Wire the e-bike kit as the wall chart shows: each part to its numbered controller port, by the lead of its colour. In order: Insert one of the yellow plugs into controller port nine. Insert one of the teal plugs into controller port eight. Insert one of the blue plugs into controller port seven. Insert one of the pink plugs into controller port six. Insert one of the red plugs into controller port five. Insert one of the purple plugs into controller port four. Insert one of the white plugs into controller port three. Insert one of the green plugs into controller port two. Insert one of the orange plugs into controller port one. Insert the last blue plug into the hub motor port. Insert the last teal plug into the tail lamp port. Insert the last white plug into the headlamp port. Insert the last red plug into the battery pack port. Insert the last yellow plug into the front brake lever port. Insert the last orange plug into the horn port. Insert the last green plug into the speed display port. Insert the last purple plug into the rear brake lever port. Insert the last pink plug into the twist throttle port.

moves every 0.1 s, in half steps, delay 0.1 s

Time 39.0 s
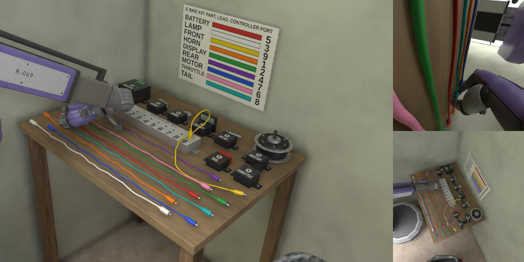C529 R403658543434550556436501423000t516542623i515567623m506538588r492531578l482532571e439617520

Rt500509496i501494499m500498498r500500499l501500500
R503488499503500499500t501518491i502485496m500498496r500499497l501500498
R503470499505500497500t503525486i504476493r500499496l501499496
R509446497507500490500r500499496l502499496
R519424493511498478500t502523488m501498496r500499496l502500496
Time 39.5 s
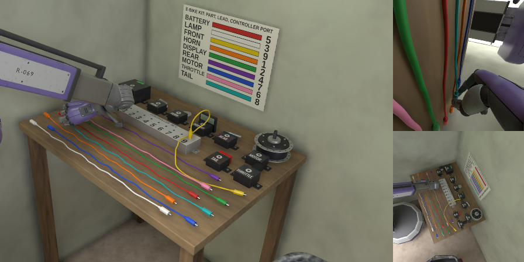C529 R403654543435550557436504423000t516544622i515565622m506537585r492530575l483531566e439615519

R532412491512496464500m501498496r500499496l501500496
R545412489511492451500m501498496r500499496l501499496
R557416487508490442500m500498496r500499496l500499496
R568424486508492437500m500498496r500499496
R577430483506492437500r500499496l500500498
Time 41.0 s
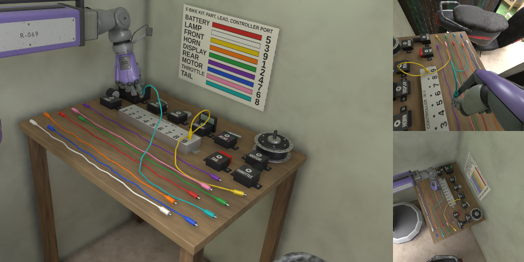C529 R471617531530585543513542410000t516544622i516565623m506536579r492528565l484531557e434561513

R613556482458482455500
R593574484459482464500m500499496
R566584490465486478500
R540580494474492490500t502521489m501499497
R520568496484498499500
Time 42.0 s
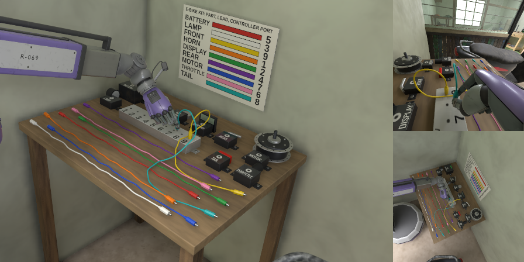C529 R497641526550585518534500406000t516544622i516565623m507534573r492528565l484531557e446593523

hold
R502500501t503524487i504474491m500499497
R511506506501500503500t504526486i505471490
R519510512
R523512514t503526485
R519510512t501518491i503480494m500499498
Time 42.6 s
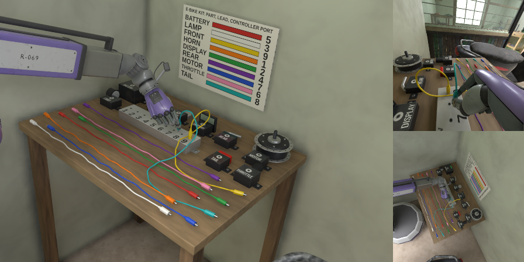C529 R499642528549586518534501406000t516544622i515564622m507534572r492528565l484531557e448593525

R511508506t501511495i502488497r499500498l500500499
R504508501l500501500
R501508498l500500501
R501506498l500500501
R499506497
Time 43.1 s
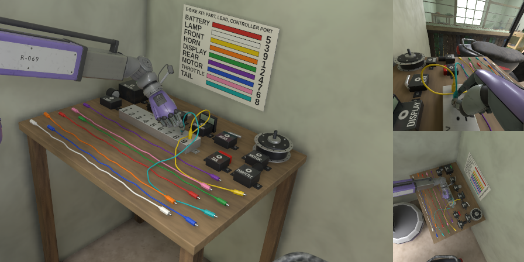C529 R502645530549586518534501406000t516543622i515565622m507533571r492528564l483531556e450596527

R499506497
R499506497
R501508498t501513495i502486497r500501499
Rt501516493i503483496
Rt501519491i503480494
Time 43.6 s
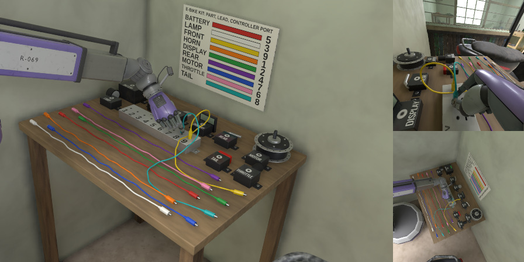C529 R502646529549585518534501406000t516543622i516565622m507533571r492528564l483531556e450597527

Rt501521490i503476493
Rt502524487i504474491
Rt502527486i505472490
hold
Ri502472489
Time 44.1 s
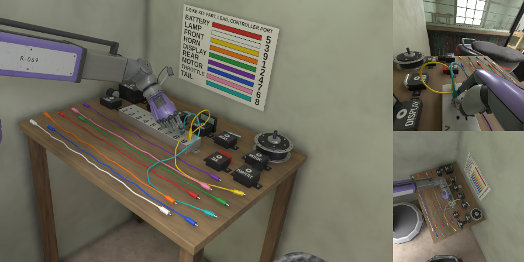C529 R502646529549585518534501406000t517543622i519564623m507533571r492529564l483531556e450597527

Rt503527486
hold
hold
R499508497504500499500
R499512497509500497500
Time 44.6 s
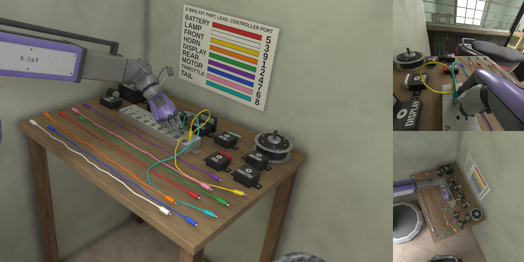C529 R502646529549585518534501406000t516543622i516563622m507533571r492529564l483531556e450597527

R499512497
R501512498
R502512501
R502512501
R502514501
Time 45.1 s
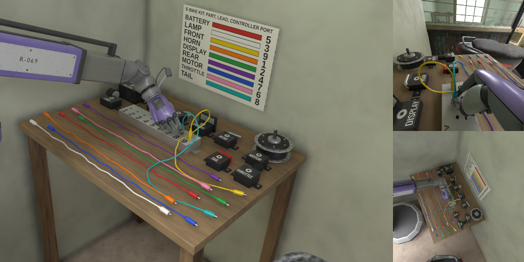C529 R501647529550584521534504406000t517543622i516563622m507533571r492529564l483531556e449598525

hold
hold
hold
R504498495t501521490i503479494r500500499
R505496491t500507497i501493498m500500499
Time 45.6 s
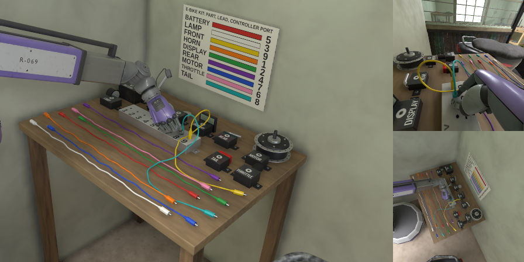C529 R501648529550584521534504406000t517543622i516563622m507533571r492529564l483531556e449599525

Rt500500499i500501500m500500501r499500500
Rt500501499m500500501r499500500
Rt501502499i500502500m500499500r500501500
Rt501502499i500502500m500500499r500500499
Rt501500499i500504500r500500499
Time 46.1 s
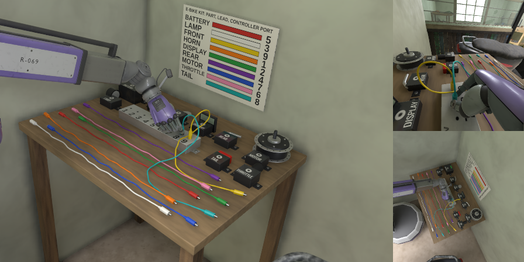C529 R502648528550584522534504406000t517539623i516564622m507533571r492529565l483531556e449598524

Rt501499499
Ri500502500
Ri500499500
Ri500498500
Ri500497500
R501498498i500497500
Ri500497500
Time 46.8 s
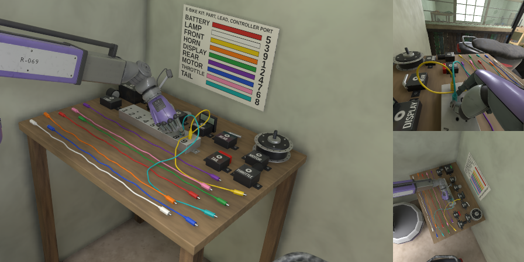C529 R502648528550584522534504406000t517536622i516566622m507533571r492529564l483531556e450598524

Rt501502500i500497500
R499498497t501503500i500496500
R490492493t501504499i500496499
R478482489t501504499
R469464484t501504499i501497500
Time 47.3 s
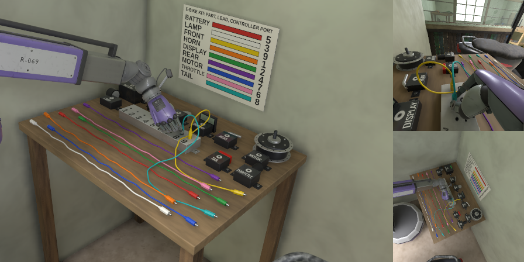C529 R501647528550584522534504406000t517537623i516561622m507533571r492529564l483531556e449598524

R469454484t500501500i500501500m500500502r500500501l500500501
R480466489t498495500i499503501m500501507r500501507l500500506
Rt498490500i499504501m500502509r500501506l500500509
Rt498491500i500504501m500502509l500501510
Ri500503500m500502508r500501503l500501505
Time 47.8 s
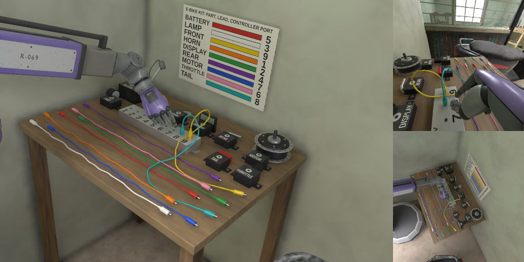C529 R496640525550584522534504406000t517536622i516562622m507534577r492530570l482531561e444591521

Rm499501506r499501503l500502504
Rt499502500i500499500m499501505r499501506l500501505
R475482498500502506500t499506500i500496499
R437456501501506515500i500495499
R408448504505514529500
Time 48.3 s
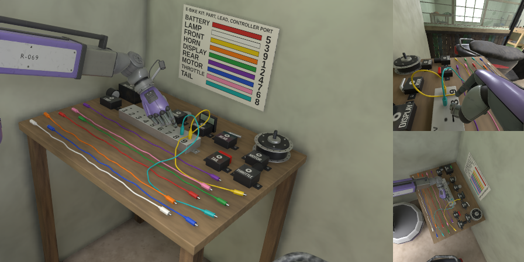C529 R494639526549585521533504406001t515533622i516563622m506536586r491531577l481532570e443590521

R402460504509522543500t500502500i500501500
R402478504510524554500i499503501
R402488504511526558500
R400494504510526560500i500498500
R401496502510526562500i500498500
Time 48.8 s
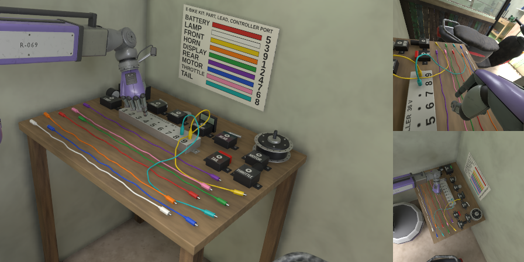C529 R467631527516596522509521403000t515537622i516563622m506536587r491531578l481532570e438573523

R401500502511526562500t500501500i500499500
R401502502512526561500t501507498i501494499m500500499r500500498l501500499
R401506502510526560500t501500500i500498500m501500500r500500499l501500500
R399510501510526560500t501504499i501495499
R399514501512526561500t500497501i500501501
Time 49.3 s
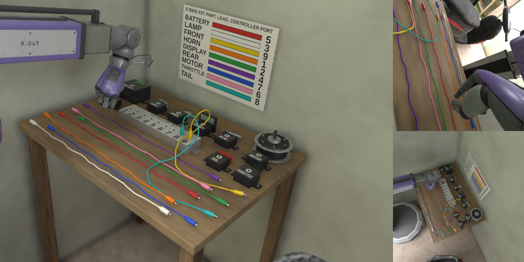C529 R443632528478593530478525406000t516540621i517557621m506536586r491531577l482532570e441573520

R399518499512526561500
R401522500512526561500t499498500
R401526500510526560500t499499500m499500500
R403532500511526558500
R404540499509524556500
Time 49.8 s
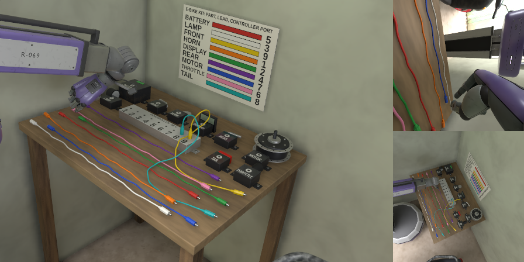C529 R416636529445570546447514416000t515537622i517558621m507536587r491531578l482532570e440587512

R418548499507518542500
R442552498
R469540498
R486522498
hold
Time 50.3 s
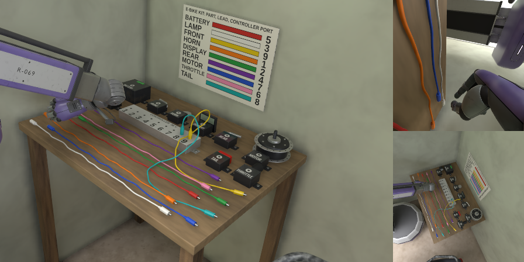C529 R398647530435550557435502424000t515537622i517558621m506536587r491531578l482532570e433606506

hold
R503502499
R507522498
R509544497
R509548499
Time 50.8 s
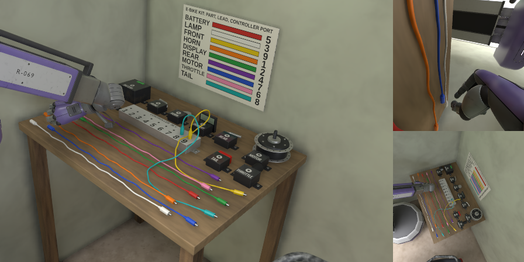C529 R398651530435550557435502424000t515537622i517558621m506536587r491531578l482532570e433608506

R505538497
R501524498
R501514498500502500500
R501506498
hold
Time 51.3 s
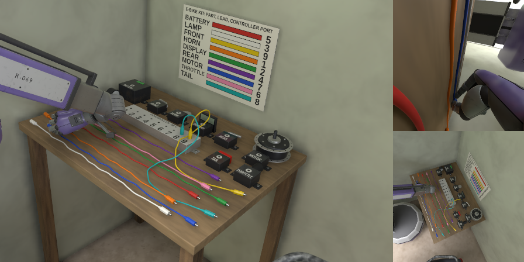C529 R399658530435550557435501424000t515537622i517558621m506536587r491531578l482532570e435616507

hold
Ri500501500
Rt500499500i499502500
R501498498t500495500i499506501
Rt500493500i498509501
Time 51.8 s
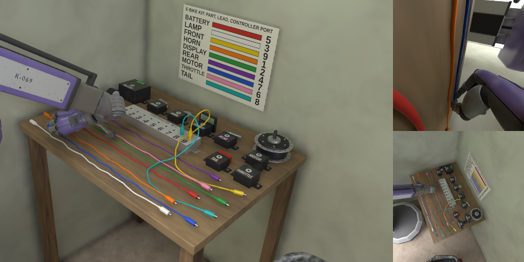C529 R399658529435550557435501424000t515537622i516559622m506536587r491531578l482532570e435616506

Ri498509501
R497498501i499504500
R489496507i500499500
R481498515
R474498517
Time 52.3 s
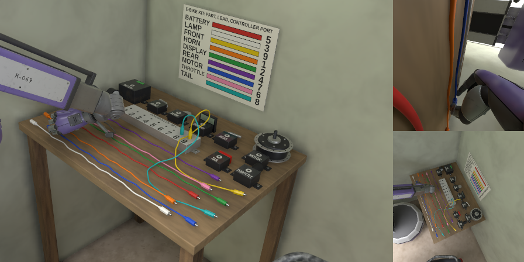C529 R397658531435550557435502424006t515530622i515566623m506536587r491531578l482532570e434616507

R474498517
R484500510
R495504503
R501504498
hold
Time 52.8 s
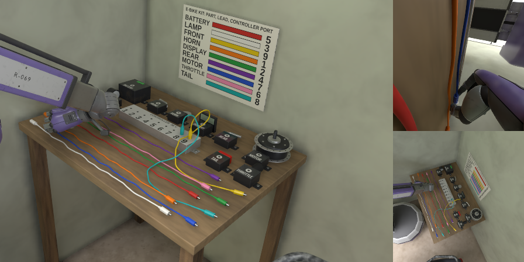C529 R393659533435550557435501424006t515530622i515565623m506536587r491531578l482532570e430616510

hold
hold
Rt500503500i500496499
Rt501505500i501495499
Rt500505500i500497500
Rt501505500i500502500
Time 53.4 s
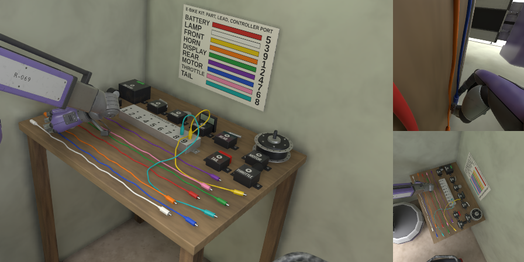C529 R393659533435550557435501424001t514533622i516562622m506536587r491531578l482532570e430617510

Rt501504500i500502500
Rt501504500i500498500
Rt501505500i500499500
Rt501505500i500501500
Rt501505498i500499500
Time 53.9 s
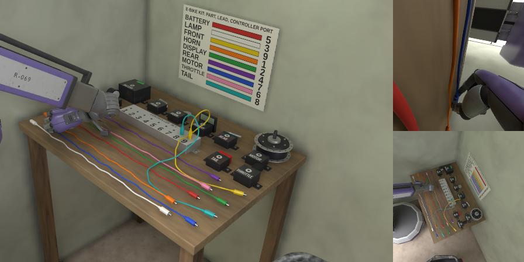C529 R393659533435550557435502424000t514537623i516563622m506536587r491531578l482532570e430617510

Rt503513494i502489498m501499496r500499497l501500498
Rt503521489i503480494m501498496r500499496l502499496
Rt502514493i502486496m501498496r500499496
Rt502511495i502489497m500498496r500499496l502500496
Rt501507497i501493498m500498496r500499496l502500496
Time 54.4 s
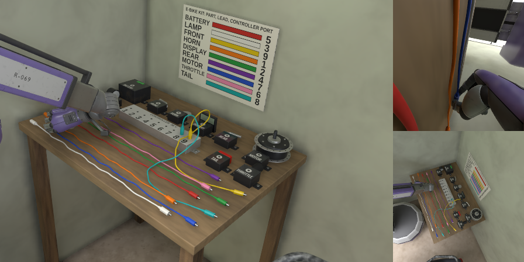C529 R393659533435550557435501424000t515540621i516562622m507535584r491530574l483531566e430617510

Rm500498496r500499496l501499496
Rm500499496r500499496l501499496
Rm500499496r500499496l500499496
R501496498m500499496r500499496
R503480499503500497500m500499496r500499496l500501498
R505460497506500494500m500499496r500500496
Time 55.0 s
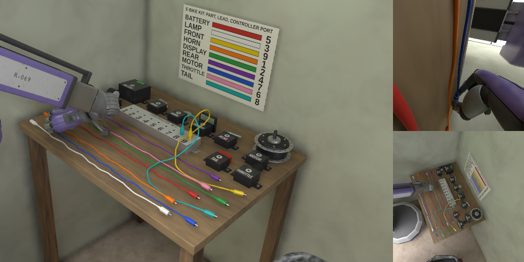C529 R393659533435550557435501424000t515539621i516563622m507534578r492529568l483530559e430617510

R514436496511498485500m500499496l501501499
R526418498513496473500t501509497i501491498m500499496r500500497
R543412503513490458500m500499496r500500497
R560414509511488447500t501511496i502488497m500500496
R580420519509488440500t501513495i502486497
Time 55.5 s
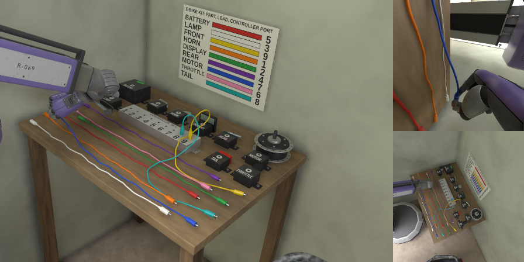C529 R399643534443557560439520423000t515539621i516563622m507532572r492528565l483531557e428596507

R594428528507488439500t502515493i503483495
R605434532506490437500t502517492i503481494
R609440527504492436500t503519491i503479493
R611446515502494435500t503520491
R611452502497494436500
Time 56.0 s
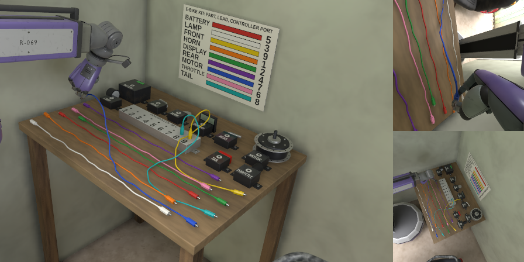C529 R423626540473576559467550420000t514540621i516561622m507533570r492528565l483531557e429569512

R607460486491494436500
R605470475485492436500
R605480467480492437500
R610492464476492438500
R618506473471490440500
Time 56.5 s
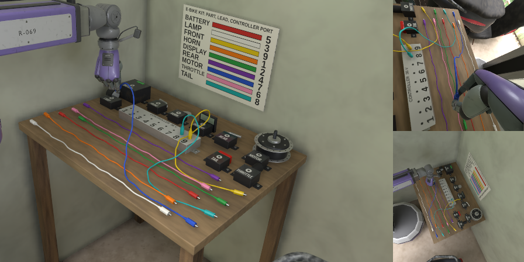C529 R452617536512585551502552414000t514540621i516561622m507533570r492528565l483531557e428560513

R624524485465488445500
R621546497459486451500
R609564501457484457500
R584578502462486469500
R557584499470490482500
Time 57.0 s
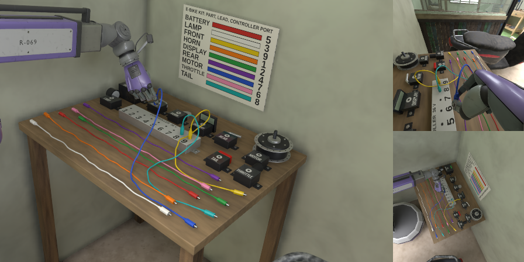C529 R482625532545585529529517406000t514540621i516561622m507533570r492528565l483531557e435575522

R530574499481496494500
R513558500489500501500
R504532499
Rt503516493i503483495
Rt502511496i501492498
